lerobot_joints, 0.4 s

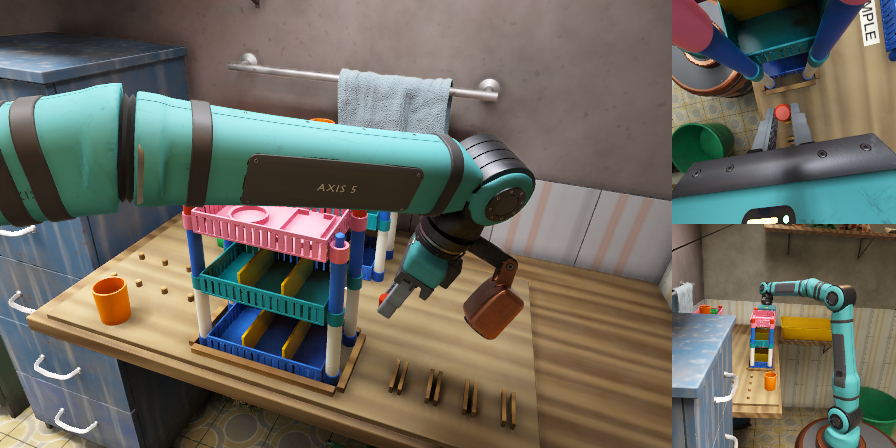R joints 37 8 92 15 99 39, 581 -322 166, -10 39 -92, 97 25 0, 20. Camera 111 -514 563, 75 46 -48, 55 -84 5
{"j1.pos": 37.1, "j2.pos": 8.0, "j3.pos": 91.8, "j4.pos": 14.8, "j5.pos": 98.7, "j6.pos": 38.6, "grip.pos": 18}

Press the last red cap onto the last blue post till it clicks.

{"j1.pos": 35.2, "j2.pos": 5.9, "j3.pos": 82.8, "j4.pos": 16.2, "j5.pos": 109.2, "j6.pos": 43.5, "grip.pos": 9}
